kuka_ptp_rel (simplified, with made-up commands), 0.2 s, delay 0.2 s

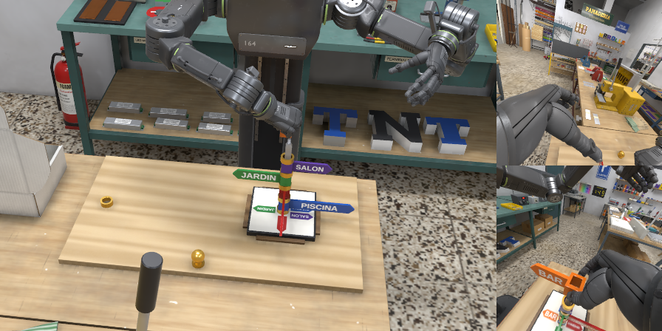R joints 94 13 -93 66 137 -72 -32, 493 68 314, -45 2 -89, 5 100 0, 13, tips 13 21 104, 13 55 105, 6 37 53, -9 35 47, -18 35 43. L joints 54 66 -16 103 89 -69 63, 545 302 496, 24 -80 -55, -96 -28 0, 81, tips 13 10 103, 18 -89 104, 3 -89 105, -11 -90 102, -24 -88 86. Torso joints 846. Base. Camera 1658 74 1154, -77 -6 -64, -11 99 3

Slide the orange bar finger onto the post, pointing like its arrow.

R: PTP_REL {A1 -0.03, A2 -0.09, A3 -0.01, A4 -0.12, A5 -0.01, A6 -0.02, A7 -0.02}
R: GRIP(0.0)
L: PTP_REL {A1 -0.09, A2 0.03, A3 0.04, A4 -0.05, A5 0.05, A6 0.05, A7 -0.09}
